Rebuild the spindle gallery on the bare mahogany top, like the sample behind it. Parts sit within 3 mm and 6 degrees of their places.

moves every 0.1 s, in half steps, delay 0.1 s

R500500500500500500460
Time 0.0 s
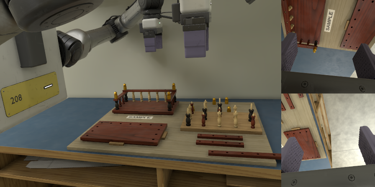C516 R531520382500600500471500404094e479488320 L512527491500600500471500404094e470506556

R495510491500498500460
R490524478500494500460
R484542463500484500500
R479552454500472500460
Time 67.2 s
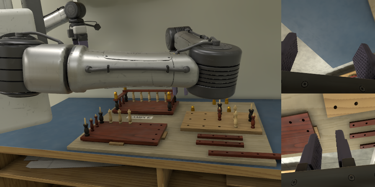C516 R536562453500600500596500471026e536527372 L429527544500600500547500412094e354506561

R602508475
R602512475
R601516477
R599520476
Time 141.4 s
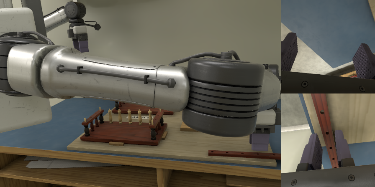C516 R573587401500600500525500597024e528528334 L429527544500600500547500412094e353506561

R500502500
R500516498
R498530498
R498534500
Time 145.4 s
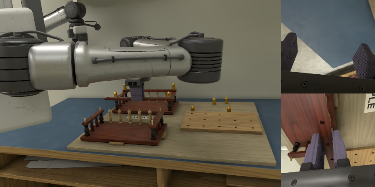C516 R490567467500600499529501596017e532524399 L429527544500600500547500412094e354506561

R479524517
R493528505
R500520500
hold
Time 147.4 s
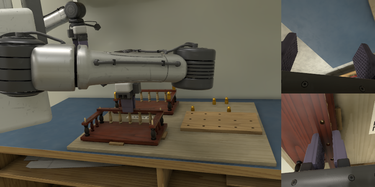C516 R485578466500600500529500596017e531530399 L429527544500600500547500412094e353506561

hold
R500504500500500500510
R500504500500500500508
hold
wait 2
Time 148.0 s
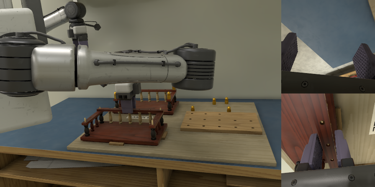C516 R485578466500600500529500596025e531531399 L429527544500600500547500412094e353506561

hold
R500490500
R500472500
R510460504500502500505
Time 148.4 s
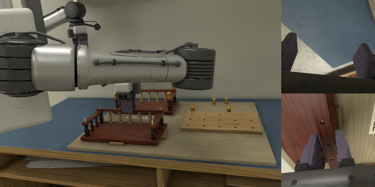C516 R485576466500600500529500596025e531529399 L429527544500600500547500412094e353506561

R525460510500504500500
R541470519500514500500
R555480525500528500500
R560490528500536500500
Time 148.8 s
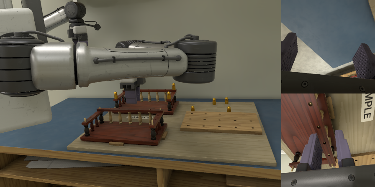C516 R492569469500600500539500592030e532525398 L429527544500600500547500412094e353506561

R558494528500538500500
R553496525500540500500
R551498525500540500500
R553500525500540498500
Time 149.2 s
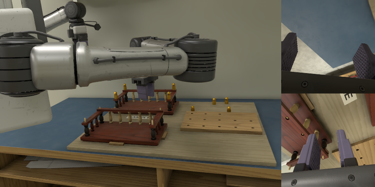C516 R504568475499600500563501578030e532525398 L429527544500600500547500412094e353506561

R553502525500538498500
R553502523500538500500
R553502523500540500500e496494513
R553500525500540498500e495494515
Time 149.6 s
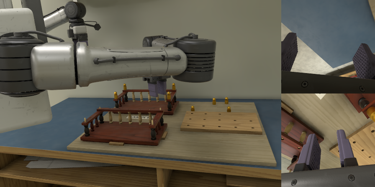C516 R515569480499600499582501557030e531525400 L429527544500600500547500412094e353506561

R551502525500538498500e495496517
R551504525500538500500e495498519
R553502525500540500500
R553504525500540498500
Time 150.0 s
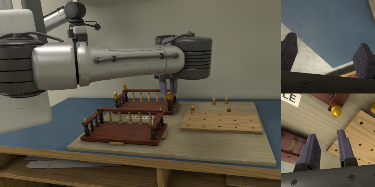C516 R526569485500600499595501531030e530524404 L429527544500600500547500412094e354507561

R553504525502538498500
R551508525502538500500
R551510523500540500500
R551514523500540500500
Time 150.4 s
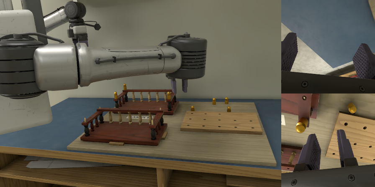C516 R537571490499600500600501503030e528525409 L429527544500600500547500412094e354507561

R551516525500538498500
R545528522500536498500
R537542518500532498500
R526554513500524500500
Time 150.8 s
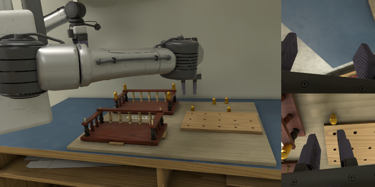C516 R546576495500600500597500477030e524528416 L429527544500600500547500412094e354507561

R511554506500512500500
R502542500e495514507
hold
R502504500
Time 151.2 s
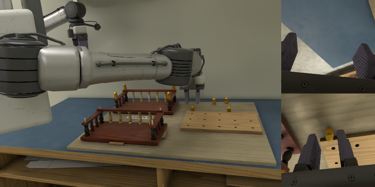C516 R548584496500600500596500471030e522531419 L429527544500600500547500412094e354506561

hold
hold
R498518500
R500538500
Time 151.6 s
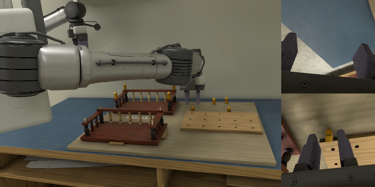C516 R548586496500600500596500472030e522532419 L429527544500600500547500412094e353506561

R500546500
R500536500
R500522500
hold
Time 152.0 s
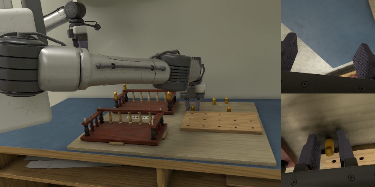C516 R548594496500600500596500472030e520536420 L429527544500600500547500412094e354506561

hold
R500498500500500500470
hold
hold
hold
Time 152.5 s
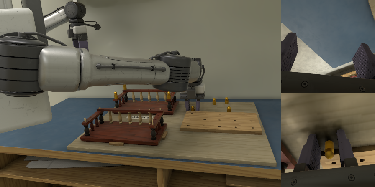C516 R548593496500600500596500472021e520536420 L429527544500600500547500412094e354506561

hold
hold
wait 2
R500486500
R500468500
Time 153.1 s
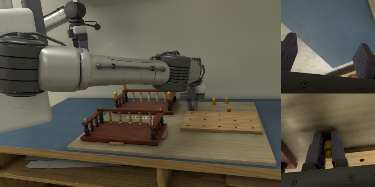C516 R548593496500600500596500472013e520536420 L429527544500600500547500412094e354506561

R494448497
R481436491
R455434478
R430440468e533468447
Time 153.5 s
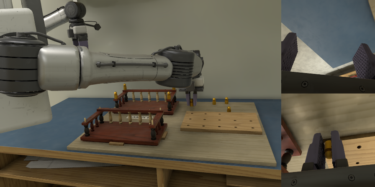C516 R545582495500600500596500472013e525530414 L429527544500600500547500412094e353506561

R416454459e530476442
R410462456
R406468456
R404472455
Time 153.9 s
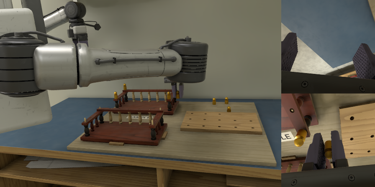C516 R528572486500600500596500472013e530527403 L429527544500600500547500412094e353506561

R404476455
R404478455e507492481
R404480455e504492489
R402482455e504494490
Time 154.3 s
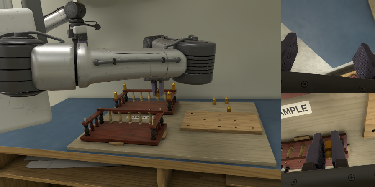C516 R508567477501600500596500472013e532525398 L429527544500600500547500412094e353506561

R402484455
R402486455
R402484457
R402486457
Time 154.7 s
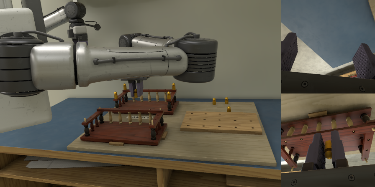C516 R488564467500600500596500472013e532525399 L429527544500600500547500412094e353506561

R402486455
R400488455
R400490455
R402492457
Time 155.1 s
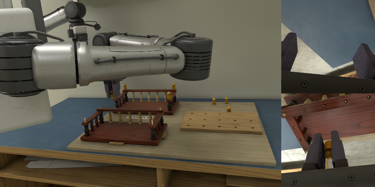C516 R468561458500600500596500472013e529524407 L429527544500600500547500412094e353506561

R411498461
R423506465
R449522477
R477534490
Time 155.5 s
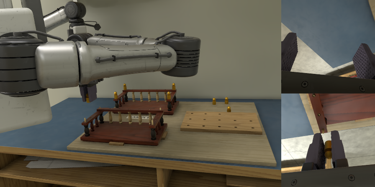C516 R451561450500600500596500472013e524525416 L429527544500600500547500412094e354506561

R494542497
R500540500
R500524502
R500508502
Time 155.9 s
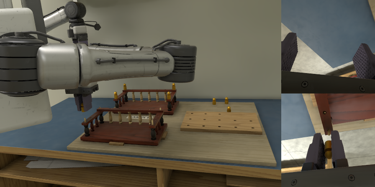C516 R449569449500600499596500472013e524530416 L429527544500600500547500412094e354506561

R500500500
hold
hold
R500508500
R500514498
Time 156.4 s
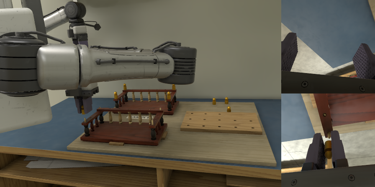C516 R449570449500600500596500472013e524531416 L429527544500600500547500412094e353506561

R500518498
R500516500
R500514500
R500512500
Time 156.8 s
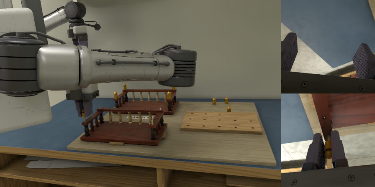C516 R449573449500600500596500472013e523533415 L429527544500600500547500412094e353506561

R500512500
R500512500
R500512500
R500512500
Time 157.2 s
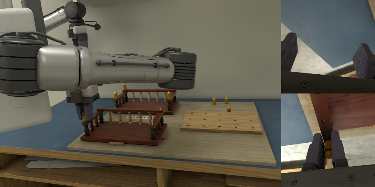C516 R449576449500600500596500472013e523535415 L429527544500600500547500412094e353506561

R500510500
R500504500
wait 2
R500502500500500500510
R500502500500500500508
hold
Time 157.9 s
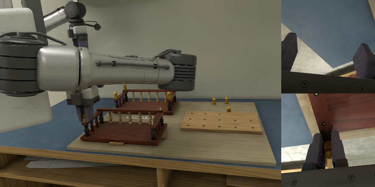C516 R449577449500600500596500472013e523535415 L429527544500600500547500412094e353506561

hold
hold
hold
R500490500
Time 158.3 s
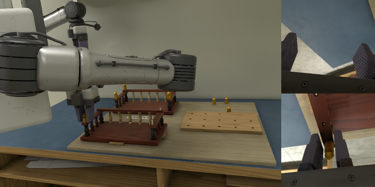C516 R449577449500600500596500472021e523536415 L429527544500600500547500412094e353506561

R500474500
R500450500
R500426500
R500422500
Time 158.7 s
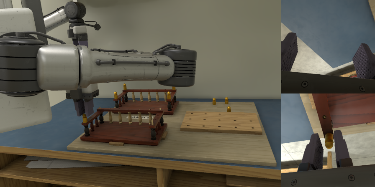C516 R449568449500600500596500472021e524529416 L429527544500600500547500412094e353506561

R500438500
R500462500
R500484500
hold
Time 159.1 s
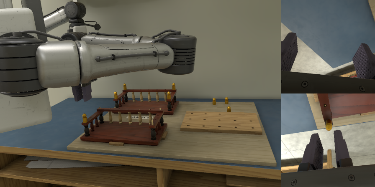C516 R449559449500600500596500472021e524523417 L429527544500600500547500412094e353506561

hold
B501499501
B506494510
B516484527
B526473545
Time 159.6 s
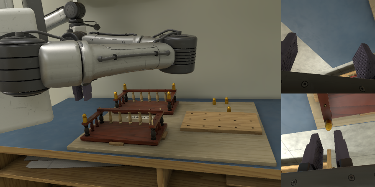C516 R451559449499600500597500475021e527523420 L428527544500600500550500413094e352506558

B533465557
B535461562
B531461559
B524466549
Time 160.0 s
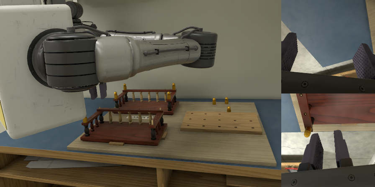C516 R466559450500600500600500491021e545523434 L427527539500600500564500423094e349506540

B515478533
B506491514
hold
hold
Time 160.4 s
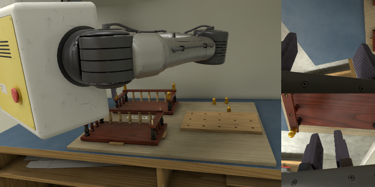C516 R470559450500600500600500497021e550523439 L426527537500600500568500427094e348506533

hold
hold
hold
hold
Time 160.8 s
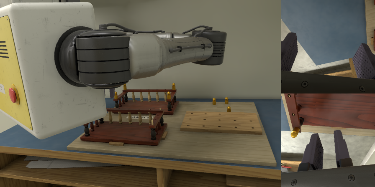C516 R470559450500600500600500497021e550523439 L426527537500600500568500427094e348506533

R502500500500500500508
R520500503
R541500509
R568500516500502500500
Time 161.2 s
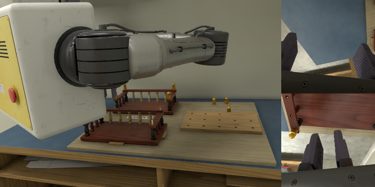C516 R473559451500600500600500497023e553523435 L426527537500600500568500427094e348506533

R590500521500506500500
R604500524500508500500
R605500524500508500500
R605500524500508500500
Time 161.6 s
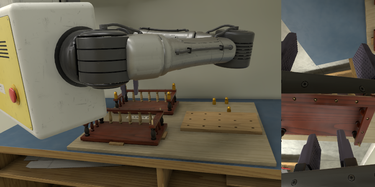C516 R494559455499600500600501493029e565523418 L426527537500600500568500427094e348506533

R605500526500508498500
R605500526500508498500
R605500524500510500500
R607500524500510500500
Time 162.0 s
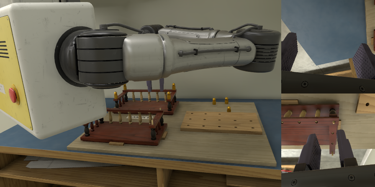C516 R516559461499600499599501486029e572524403 L426527537500600500568500427094e348506533

R607500524500508498500
R605500526500508498500
R603500526500508498500
R604500524502510500500
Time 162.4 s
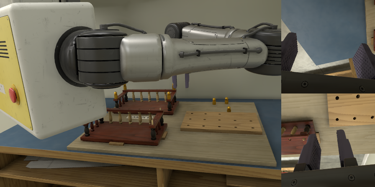C516 R538559466500600499598500480029e575523394 L426527537500600500568500427094e348506533

R605500524502510500500
R607502524500510498500
R605500526500508498500
R603500528500506498500e499492504
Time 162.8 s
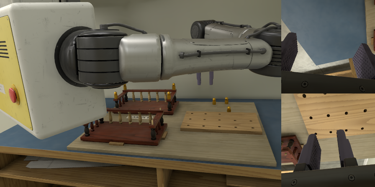C516 R560559471499600500596500474029e575523391 L426527537500600500568500427094e348506533

R597500525500506498500e498488512
R578500519
R554498515
R527500509
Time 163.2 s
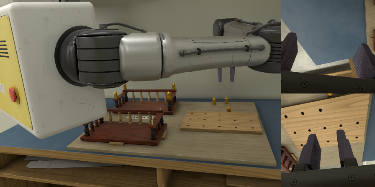C516 R577559475500600500596500471029e575522394 L426527537500600500568500427094e348506533

hold
R500500502
hold
R499502504
R502516511
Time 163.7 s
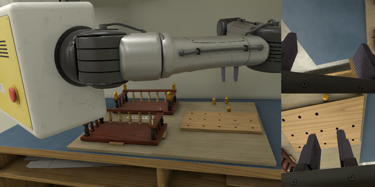C516 R578559475500600500596500471029e575522394 L426527537500600500568500427094e348506533

R506538523
R510564538
R512584547
R511598540
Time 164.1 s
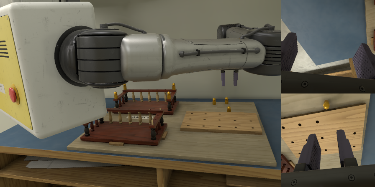C516 R580568481500600500596500471029e572527401 L426527537500600500568500427094e348506533

R508602526e484544526
R502590511e489536516
R502572502
R500548500
